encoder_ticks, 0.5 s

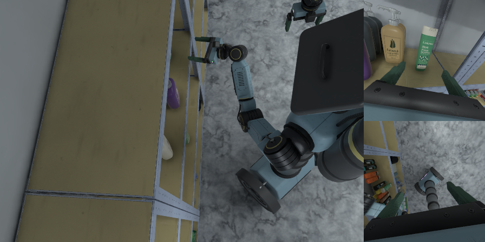R joints 126 54 -100 122 -61 96 -79, 330 -221 763, 0 1 -100, -56 -83 0, 110. L joints 35 -12 -26 86 122 74 51, 624 122 655, 85 49 -21, 50 -86 1, 93. Torso joints 410. Camera -29 548 1889, 33 -12 -94, -65 -75 -13
3484,2667,914,3435,1349,3138,1154,110,2443,1907,1751,3029,3438,2887,2631,93,410

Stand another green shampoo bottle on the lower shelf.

3484,2667,913,3437,1348,3137,1154,110,2575,1936,1813,2792,3465,2795,2729,93,411
